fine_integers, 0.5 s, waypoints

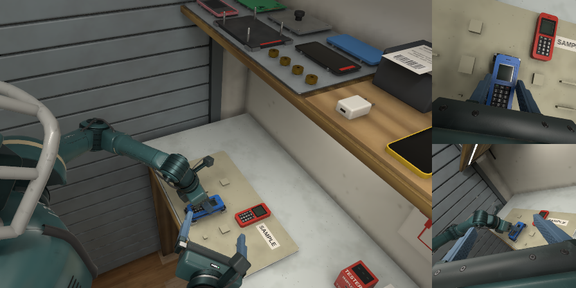R 401 2 278, 46 87 -19, 78 -49 -39, 110. L 470 241 57, 42 3 -91, 8 -100 1, 47. Base. Camera 252 -339 832, 30 70 -65, 93 -37 2
40078,194,27801,-18108,-6366,-11630,11000,47004,24062,5713,-30527,-1191,-6807,4732,0,0,0

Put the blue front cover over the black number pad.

40083,195,27797,-18110,-6366,-11629,11000,47032,24085,4890,-30536,-1178,-6802,4450,-9,9,0
